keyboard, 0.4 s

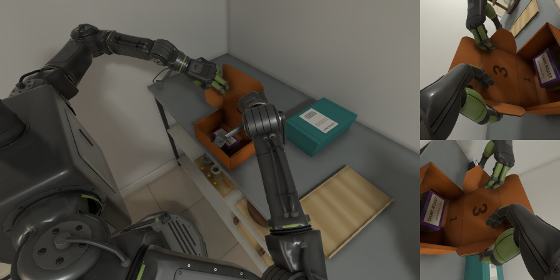R 110 421 449, 37 85 38, -31 -28 91, 55, tips 15 10 124, 24 79 125, 6 81 125, -10 40 66, -21 39 60. L -6 419 600, 48 84 25, -78 28 56, 54, tips 15 -10 125, 24 -79 126, 6 -79 126, -10 -40 66, -21 -40 59. Base. Camera 1428, -5 75 65, 100 7 0

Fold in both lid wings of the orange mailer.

R> a10 f2 w2 k6 q5 l4 x8 index 0 -6 0 middle 0 -5 0 L> f3 s11 i5 e5 j4 x6 thumb -1 3 0 index 0 7 0 middle 0 6 0
